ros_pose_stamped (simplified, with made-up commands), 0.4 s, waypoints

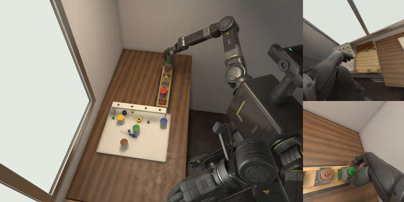R 161 -761 125, -1 3 -100, 52 -85 -3, 28, tips 15 24 125, 24 67 126, 6 68 126, -10 40 66, -21 39 60. L 478 234 561, 0 0 -100, -100 0 0, 96, tips 15 12 123, 21 -106 124, 4 -106 125, -13 -107 122, -28 -104 102. Base. Camera 618 339 1154, -17 -59 -79, -96 28 0
right_pose: {position: {x: 0.1606, y: -0.7610, z: 0.1247}, orientation: {x: -0.963, y: -0.271, z: 0.001, w: 0.017}}
right_gripper: {position: 0.0285}
right_thumb: {thumb_x: 0.0153, thumb_y: 0.0240, thumb_z: 0.1247}
right_index: {index_x: 0.0237, index_y: 0.0674, index_z: 0.1258}
right_middle: {middle_x: 0.0064, middle_y: 0.0676, middle_z: 0.1257}
right_ring: {ring_x: -0.0097, ring_y: 0.0397, ring_z: 0.0658}
right_little: {little_x: -0.0215, little_y: 0.0386, little_z: 0.0595}
left_pose: {position: {x: 0.4776, y: 0.2340, z: 0.5607}, orientation: {x: -0.707, y: 0.707, z: 0.002, w: 0.001}}
left_gripper: {position: 0.0960}
left_thumb: {thumb_x: 0.0150, thumb_y: 0.0120, thumb_z: 0.1231}
left_index: {index_x: 0.0211, index_y: -0.1057, index_z: 0.1242}
left_middle: {middle_x: 0.0040, middle_y: -0.1062, middle_z: 0.1253}
left_ring: {ring_x: -0.0125, ring_y: -0.1069, ring_z: 0.1215}
left_little: {little_x: -0.0281, little_y: -0.1044, little_z: 0.1022}
base: {forward: 0.0000, left: 0.0000, turn_left: 0.000}

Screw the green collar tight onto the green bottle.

right_pose: {position: {x: 0.1610, y: -0.7621, z: 0.1254}, orientation: {x: -0.946, y: -0.324, z: -0.002, w: 0.014}}
right_gripper: {position: 0.0105}
right_thumb: {thumb_x: 0.0157, thumb_y: 0.0357, thumb_z: 0.1219}
right_index: {index_x: 0.0229, index_y: 0.0607, index_z: 0.1240}
right_middle: {middle_x: 0.0064, middle_y: 0.0618, middle_z: 0.1235}
right_ring: {ring_x: -0.0097, ring_y: 0.0402, ring_z: 0.0638}
right_little: {little_x: -0.0210, little_y: 0.0391, little_z: 0.0575}
left_pose: {position: {x: 0.4774, y: 0.2340, z: 0.5607}, orientation: {x: -0.707, y: 0.707, z: 0.003, w: 0.000}}
base: {forward: -0.0002, left: 0.0000, turn_left: 0.000}
